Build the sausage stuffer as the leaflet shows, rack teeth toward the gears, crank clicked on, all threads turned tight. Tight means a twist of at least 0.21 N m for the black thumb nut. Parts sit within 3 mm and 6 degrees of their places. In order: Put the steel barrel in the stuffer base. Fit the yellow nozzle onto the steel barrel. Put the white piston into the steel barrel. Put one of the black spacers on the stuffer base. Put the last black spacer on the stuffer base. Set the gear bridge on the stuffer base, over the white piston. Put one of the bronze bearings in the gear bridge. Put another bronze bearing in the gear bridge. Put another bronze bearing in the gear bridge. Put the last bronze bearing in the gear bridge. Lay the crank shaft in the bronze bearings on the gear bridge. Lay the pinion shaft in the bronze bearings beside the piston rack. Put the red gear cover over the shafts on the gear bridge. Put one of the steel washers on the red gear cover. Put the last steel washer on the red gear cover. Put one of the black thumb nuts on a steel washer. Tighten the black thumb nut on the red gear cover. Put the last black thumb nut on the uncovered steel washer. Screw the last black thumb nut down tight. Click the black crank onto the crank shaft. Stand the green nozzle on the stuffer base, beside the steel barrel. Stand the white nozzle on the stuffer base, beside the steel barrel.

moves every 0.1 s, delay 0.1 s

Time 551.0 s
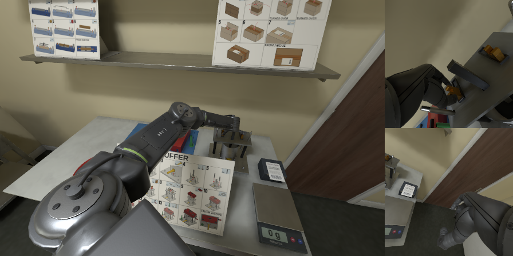C540 R621568271499600499565501576029t513510591i513568591m506536562r492534555l482533550e611536178 L547639403485597518480515403010t513477604i513445605m506463553r491464547l482465543e487569340 E541540

hold
L498498500
L498495500500500501500
L500493499502500504500
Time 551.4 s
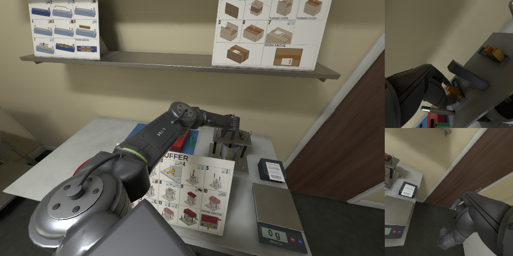C540 R621568271499600499565501576029t513510591i513568591m506536562r492534555l482533550e611536178 L546639403486597518480515403010t513477604i513445605m506463553r491464547l482465543e486568340 E541540

L501491498504501506500
L501492497504501506500
hold
hold
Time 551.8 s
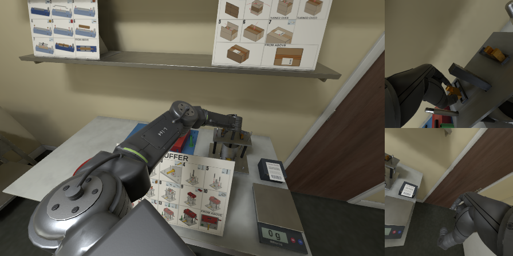C541 R621568270499600499565501576029t513510591i513568591m506536562r492534555l482533550e611536178 L547637403480596521478517404010t513477604i513445605m506463553r491464547l482465543e487567339 E541540

hold
L499499499
hold
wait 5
L498499499499500497500
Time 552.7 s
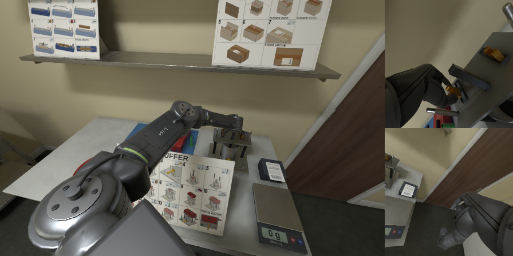C541 R621568270499600499565501576029t513510591i513568591m506536562r492534555l482533550e611536178 L547637403479595522478517404010t513477604i513445605m506463553r491464547l482465543e488567339 E541540

L496500500495501492500
L494500500491503487500
L493500501488504483500
L493501501489503484500
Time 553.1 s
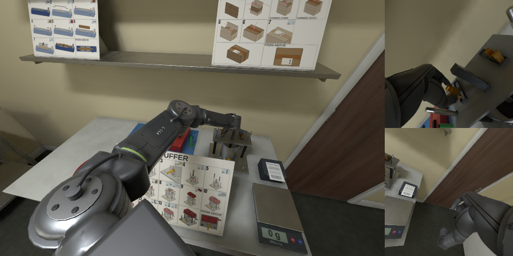C541 R621568270499600499565501576029t513510591i513568591m506536562r492534555l482533550e611536178 L547637403486597518478514403010t513477604i513445605m506463553r491464547l482465543e484567340 E541540

L495502501493502489500
L497503499
L499503499
L499502499
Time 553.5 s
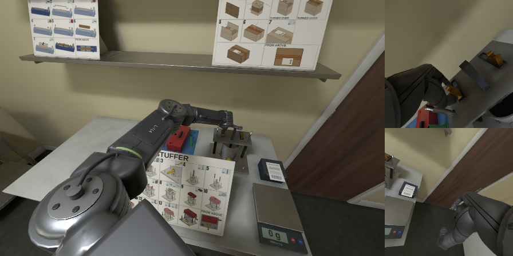C541 R621567270499600499565501576029t513510591i513568591m506536562r492534555l482533550e612536177 L546638403500600509477508403010t513477604i513445605m506463553r491464547l482465543e478567342 E541540

L498501501
L497501502t500485496
L497500503501500501500
L499500501503500504500
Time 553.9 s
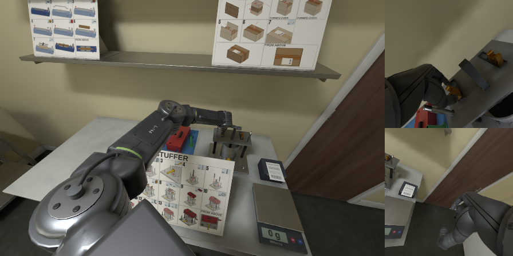C541 R621568270499600499565501576029t513510591i513568591m506536562r492534555l482533550e611536178 L545639403500600508477508403010t513477604i513445605m506463553r491464547l482465543e478568342 E541540

L501501499506499509500e519500495
L503502498509499512500
L505503496510499514500
L504504496509499512500
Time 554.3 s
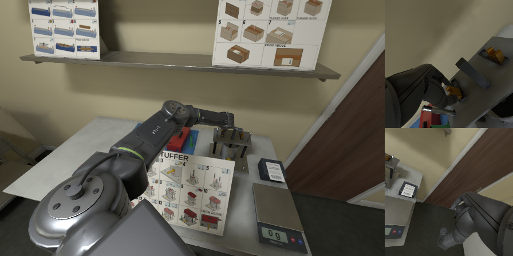C540 R621568270499600499565501576029t513510591i513568591m506536562r492534555l482533550e611536178 L546639404493599513477511403010t512477604i513446605m506463553r491464547l482465543e482568341 E541540

L503504496507499509500
L502505496504500506500
hold
L499501498
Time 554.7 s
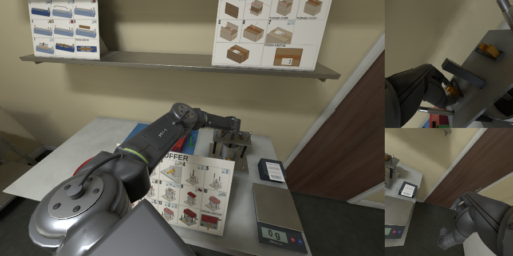C541 R621568270499600499565501576029t513510591i513568591m506536562r492534555l482533550e611536178 L547641403481596521476516404010t512477604i513446605m506463553r491464547l482465543e487569339 E541540

hold
hold
hold
Lt501488497i502512497
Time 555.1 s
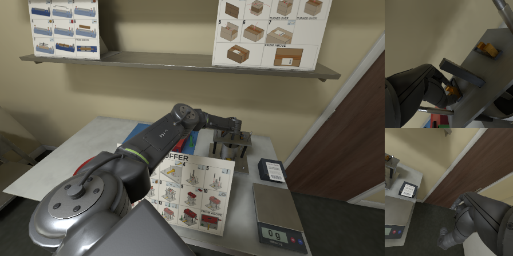C541 R621568270499600499565501576029t513510591i513568591m506536562r492534555l482533550e611536178 L547641403480596522476517404010t512477604i513445605m506463553r491464547l482465543e488570339 E541540

Lt501495499i501505499
Lt500501500i500499500
Lt500502500
Lt500502500i500499500
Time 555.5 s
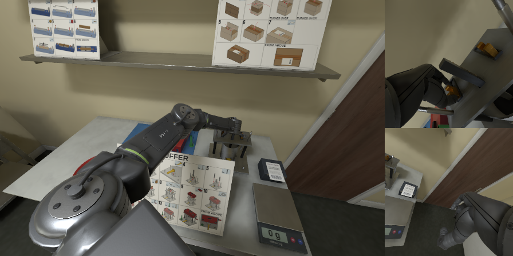C541 R621568270499600499565501576029t513510591i513568591m506536562r492534555l482533550e611536178 L547641403480596522476517404012t512477604i512443606m506463553r491464547l482465543e488570339 E541540

Lt500503500i500499500
Lt500504500i500497500
hold
L498499499m500501502r500500501l500500501
Lm500500505r501503503l500501503
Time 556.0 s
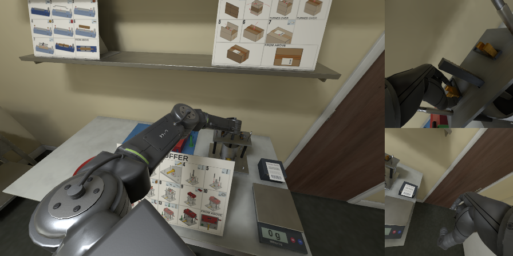C541 R621568270499600499565501576029t513510591i513568591m506536562r492534555l482533550e611536178 L547641402480596522475517404017t512481604i512440606m506463553r491464547l482465543e488570339 E541540

Lm500500505r500502505
Lm499500505r500501503l501501504
Lm499500505r500500502l500500503
Lm500501503r500500502
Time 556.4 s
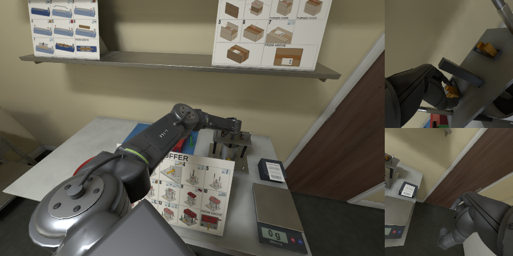C541 R621568270499600499565501576029t513510591i513568591m506536562r492534555l482533550e611536178 L547641402480596522475517404018t512482604i512440606m506463558r491466551l482466546e488570339 E541540

Lm500500502
Lm500500501r500500502l500500501
Lr500500502
L499494499m500500501
L499483499r500500502l501501501
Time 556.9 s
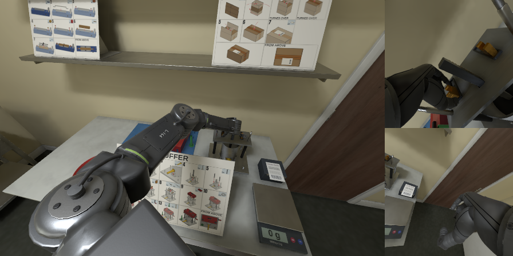C541 R621568270499600499565501576029t513510591i513568591m506536562r492534555l482533550e611536178 L547641402480596522475517404018t512482604i512439606m505464562r492466554l481466549e488570339 E541540

L499473499r500500501
L498467499
L498469499e495481504
L498480499
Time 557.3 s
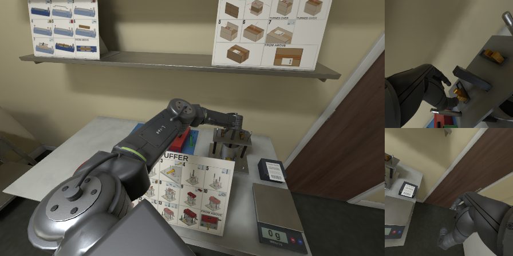C541 R621568270499600499565501576029t513510591i513568591m506536562r492534555l482533550e611536178 L547633402481596522475517405018t512482604i512439606m505464562r492466555l482467550e486566340 E541540

hold
L499496499
hold
hold
Lt501500500
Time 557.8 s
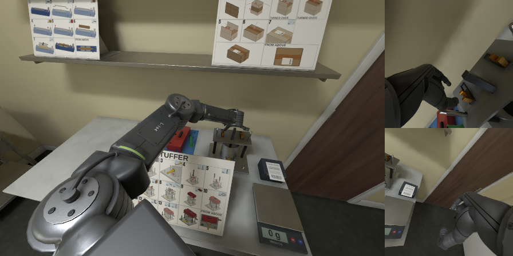C541 R621567270499600499565501576029t513510591i513568591m506536562r492534555l482533550e611536178 L547629402480596522475517404018t512482604i512439606m505464562r492466555l482467550e485562341 E541540

Lt501503501i501496501m500500503
Lt500511502i501487501m499499516
Lt500520501i503481500m498483534
Lt500523498i505479498m499455538
Lt501518497i505485498m500454525
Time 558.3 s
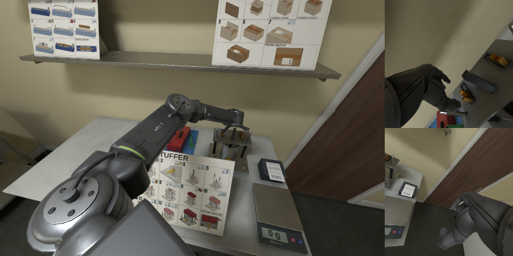C541 R621567270499600499565501576029t513510591i513568591m506536562r492534555l482533550e611536178 L547629402480596522476517404036t512493606i514427607m504462581r492466555l482467550e485562341 E541540

Li504491498m502464508
Lt500504499m502483500
hold
hold
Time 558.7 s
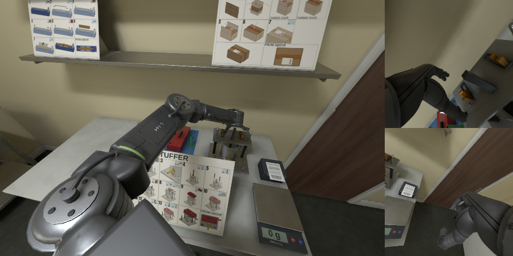C541 R621567270499600499565501576029t513510591i513568591m506536562r492534555l482533550e611536178 L547629402480596522475517404081t513510603i519413605m505413606r492466555l482467550e485562341 E541540

hold
hold
L497497506500504501500t500493501i501501500m500502500
L495494513500509502500t500488501i501507500m500508500
L493491522500516503500t500485501i501510500m500512500
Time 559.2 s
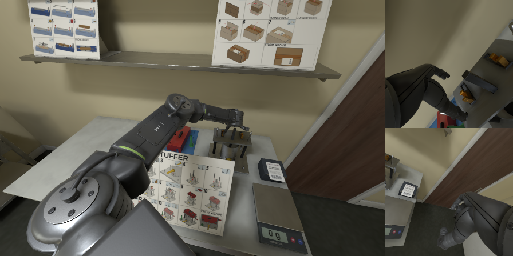C541 R621567270499600499565501576029t513510591i513568591m506536562r492534555l482533550e611536178 L547629403480596522474516405080t513507604i520416606m506412605r492466555l482467550e485562341 E541540

L491488528500520504500t500487500i500508499m500512500
L490487531500523504500t500487500i500509499m500512500
L490486532500524504500t500486500i500511500m500512500
L489485531500525504500t500492500i500512500m500512500
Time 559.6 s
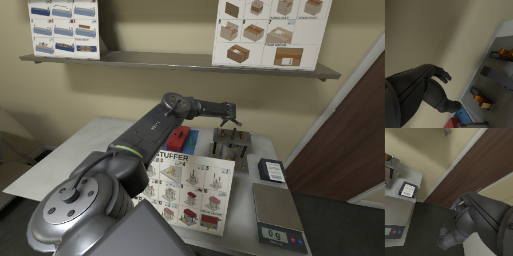C541 R621567270499600499565501576029t513510591i513568591m506536562r492534555l482533550e611536178 L545626412481595525453514413049t513490604i520428605m506427605r492466555l482467550e482561342 E541540

L488484528500525504500t500495500i500512500m500512500
L487481521500525504500t500497500i500505500m500505500
L485478514500524504500i500504500m500505500
L481473500500524504500t500497500i500502500
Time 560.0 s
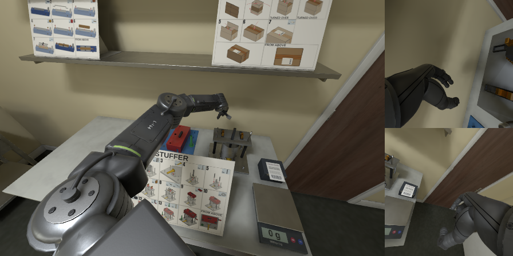C541 R621567270499600499565501576029t513510591i513568591m506536562r492534555l482533550e611536178 L541621421484594529430510429030t513482605i520440605m506439605r492466555l482467550e479562342 E541540

Re500498502 L478467486500524504500t500497499i500503499m500503499e457479507
L474462470500524504500t500499500i500501500m500501500
L472458458499524505500t500499500
L470456451499524505500
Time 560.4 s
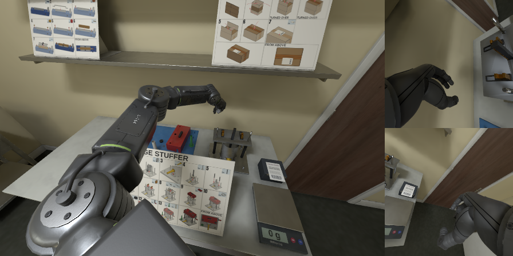C541 R621567270499600499565501576029t513510591i513568591m506536562r492534555l482533550e611536177 L535610417488593534414507450025t513480604i520442605m506442605r492466555l482467550e466556345 E541540

L470455448498524505500
L470455447498524505500
L471456448498523505500
L474461454498521505500e461490488
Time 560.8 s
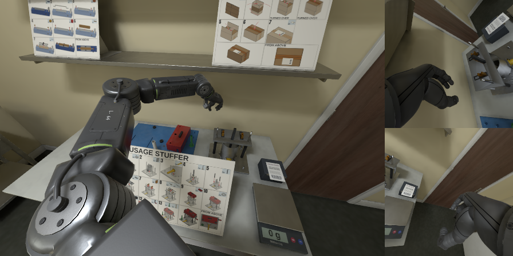C541 R621567270499600499565501576029t513510591i513568591m506536562r492534555l482533550e611536178 L526596402492593536403502475025t513479604i520442605m506442605r492466555l482467550e445549343 E541540

L479468462498517504500e472491490
L486479474498512503500
hold
hold
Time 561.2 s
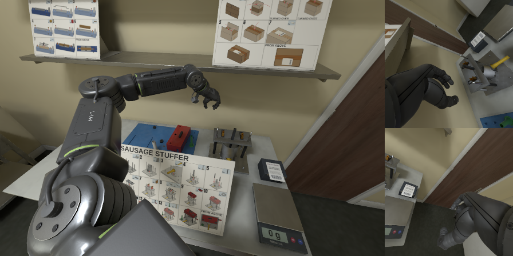C541 R621568271499600499565501576029t513510591i513568591m506536562r492534555l482533550e612536178 L520587391495593537400498492025t513479604i520442605m506442605r492466555l482467550e434547340 E541540

hold
L499499498
hold
B498503498
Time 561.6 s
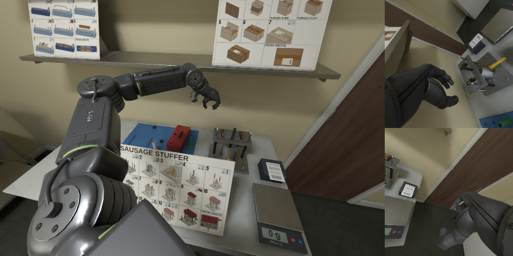C541 R621568270499600499565501576029t513510591i513568591m506536562r492534555l482533550e611536178 L519586390495593536400497494025t513479604i520442605m506442605r492466555l482467550e433547339 E541540

B493510492
L498499499 B485521483
B478532475
B472541468
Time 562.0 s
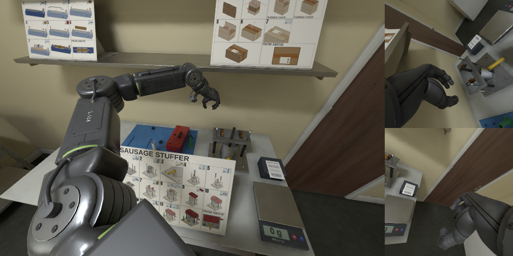C541 R620568270499600499565502576029t513510591i513568591m506536562r492534555l482533550e611536179 L518586389494593536400496494025t513479604i520442605m506442605r492466555l482467550e431547338 E540540

B468548463
B466552460
B466552459
B467550461
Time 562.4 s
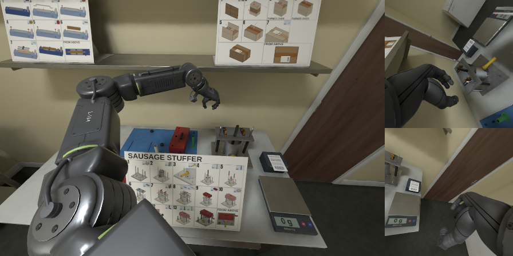C540 R621567271499600499565501576029t513510591i513568591m506536562r492534555l482533550e616536180 L519586390495593536400497494025t513479604i520442605m506442605r492466555l482467550e435547338 E541540

B470545465
B475537471
B481528478
B488517486
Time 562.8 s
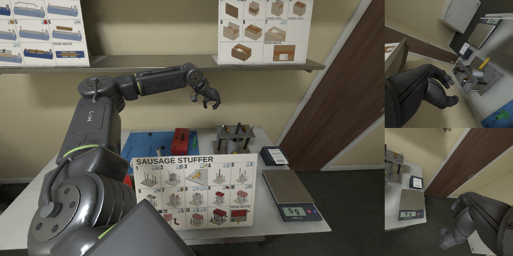C541 R622567271500600499565501576029t513510591i513568591m506536562r492534555l482533550e615536179 L520586390495593535400497494025t513479604i520442605m506442605r492466555l482467550e436547339 E541540

B494507494
B492506493
B484514485
B474523475
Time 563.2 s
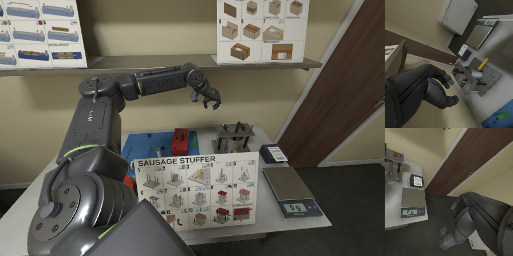C541 R621569270499600499565502576029t513510591i513568591m506536562r492534555l482533550e611536178 L520587390494593535400496494025t513479604i520442605m506442605r492466555l482467550e432546339 E541540

B465531468
B458537462
B454541458
B454542457
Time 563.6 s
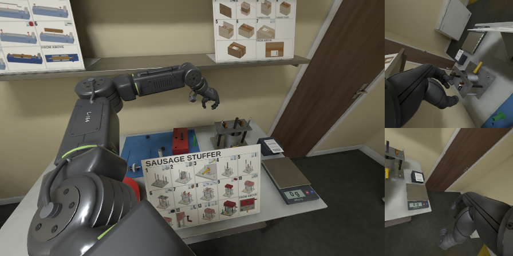C540 R620567270500600500565501576029t513510591i513568591m506536562r492534555l482533550e615536180 L519586389495593536400497494025t513479604i520442605m506442605r492466555l482467550e433547339 E540540

B456540458
B460536462
B467529469
B475522477
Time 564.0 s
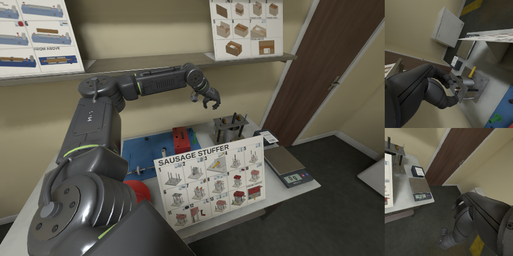C541 R621568271499600499565501576029t513510591i513568591m506536562r492534555l482533550e615536180 L520586390495593535400497494025t513479604i520442605m506442605r492466555l482467550e435547339 E541540

B485513486
hold
hold
hold
